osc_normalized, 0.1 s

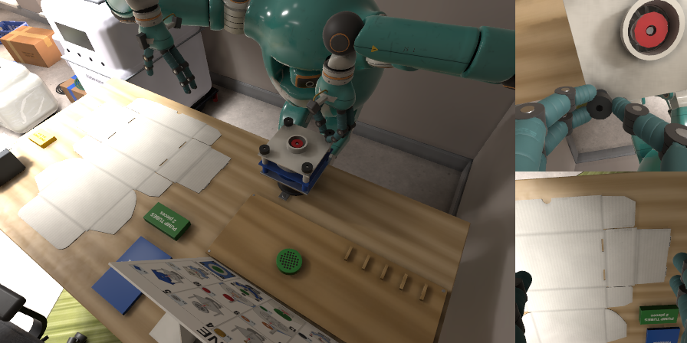R 439 -220 957, 0 0 -100, 0 100 0, 126, tips 0 -75 146, 12 74 147, -12 74 147. L 360 204 897, 0 0 -100, -26 -97 0, 14, tips 0 17 145, 12 -12 147, -12 -15 147. Base. Camera 882 392 1406, -51 -40 -77, -55 83 -7

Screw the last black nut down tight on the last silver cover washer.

[0.000, 0.000, 0.000, 0.000, 0.000, 0.000, -1.00, 0.000, 0.000, 0.000, 0.000, 0.000, 0.000, 0.000, 0.000, 0.000, 0.000, 0.000, -0.012, 0.000, 0.000, 0.000, 1.00, 0.000, 0.000, 0.000, 0.000, 0.000, 0.000, 0.000, 0.000, 0.000, 0.000, 0.000, 0.000]
